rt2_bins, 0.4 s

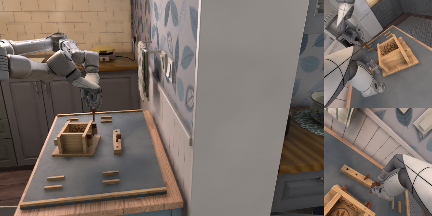R 649 -55 1016, 1 -5 -100, 100 6 0, 0, tips 17 40 134, 17 62 135, 7 49 67, -11 47 60. L 599 124 974, 2 -10 -99, -18 98 -11, 14, tips 15 -29 134, 16 -71 136, 7 -47 80, -11 -43 71. Base. Camera 893 -1191 1467, 4 93 -37, 100 -4 0

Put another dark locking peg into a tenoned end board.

0 83 146 128 131 127 229 254 127 128 128 128 128 128 128 128 128 128 128 128 128 128 128 128 128 128 220 128 128 128 128 128 128 128 128 128 128 128 128 128 128 128
